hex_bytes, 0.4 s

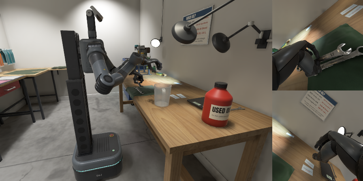R 165 167 1069, 52 82 23, 76 -57 33, 20, tips 17 29 124, 25 65 125, 6 65 124, -14 66 121. L 22 327 1237, 1 100 0, -90 1 -44, 4, tips 17 -31 108, 25 -57 110, 6 -45 63, -14 -43 56. Base. Camera 389, 0 31 95, 100 0 0

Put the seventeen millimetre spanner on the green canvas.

800800800800800800CBB8008008008008008008008008008008008009368A18487FF7EF7F8FFF800800800800800800800800800800800800800800800
